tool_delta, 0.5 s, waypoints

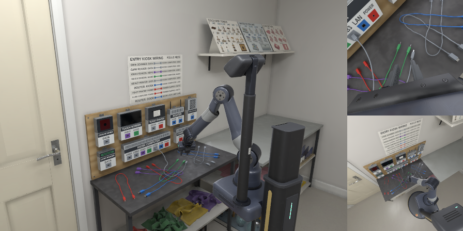R 69 710 1583, -13 82 56, 98 2 20, 32. Base. Camera 820, 0 27 96, 100 0 0

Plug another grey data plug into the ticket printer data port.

R511534567468499545500 B500500500
